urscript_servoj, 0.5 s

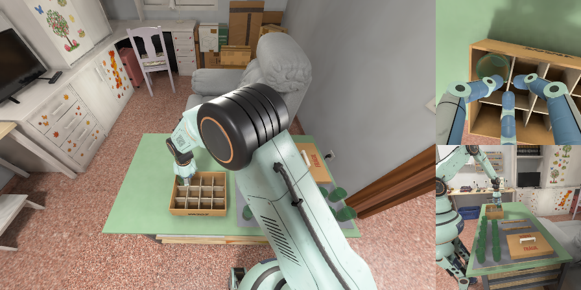R joints -42 43 97 -2 33 151, 395 376 899, 3 7 -100, -30 -95 -7, 17, tips 0 -17 147, 14 8 146, -14 8 147. Torso joints 320. Base. Camera 45 215 1567, 64 3 -77, 6 -100 0
servoj([-0.7383, 0.7454, 1.6970, -0.0277, 0.5817, 2.6300])
rq_move(225)
set_thumb([0.000, -0.017, 0.147])
set_index([0.014, 0.008, 0.146])
set_middle([-0.014, 0.008, 0.147])
set_torso([0.320])
set_base([0.000, 0.000, 0.0000])

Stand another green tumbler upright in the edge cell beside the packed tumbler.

servoj([-0.6514, 0.5552, 2.0202, -0.0319, 0.4654, 2.5506])
rq_move(224)
set_thumb([0.000, -0.017, 0.146])
set_middle([-0.014, 0.008, 0.146])
